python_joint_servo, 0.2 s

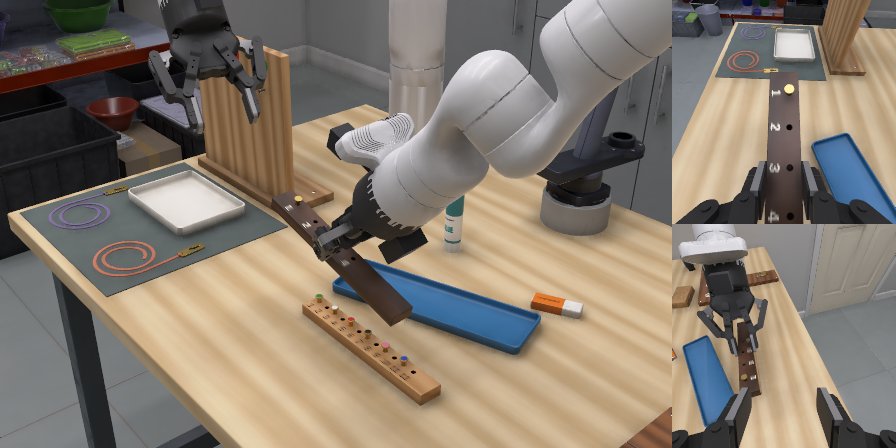R joints -41 59 -86 101 30 41 40, 520 -86 257, 9 73 -68, 99 -15 -2, 57. L joints -28 46 -51 119 -35 17 105, 456 69 137, 8 -71 -70, -99 -15 4, 29. Camera 867 750 592, -45 -75 -48, -86 52 -1
right.servo_j([-0.712, 1.023, -1.500, 1.760, 0.521, 0.715, 0.701])
right.gripper.move(0.057)
left.servo_j([-0.486, 0.811, -0.888, 2.072, -0.605, 0.297, 1.827])
left.gripper.move(0.029)

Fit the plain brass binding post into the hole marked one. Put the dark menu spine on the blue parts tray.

right.servo_j([-0.709, 0.875, -1.453, 1.736, 0.506, 0.793, 0.605])
right.gripper.move(0.063)
left.servo_j([-0.362, 0.685, -0.860, 2.243, -0.695, 0.096, 1.689])
left.gripper.move(0.000)
